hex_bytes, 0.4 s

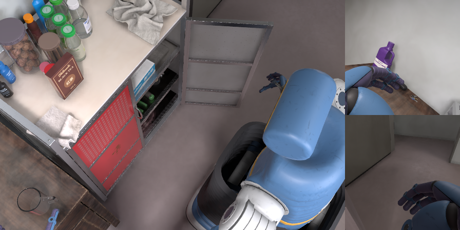R 503 1657 914, -58 77 28, 54 11 83, 87, tips 15 -9 141, 23 92 142, 6 93 142, -11 93 137. L -361 916 111, -33 34 88, 94 3 34, 116, tips 15 27 139, 23 -111 142, 6 -111 142, -11 -111 137. Camera 2085, 0 91 40, 100 0 0

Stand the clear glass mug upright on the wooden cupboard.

done
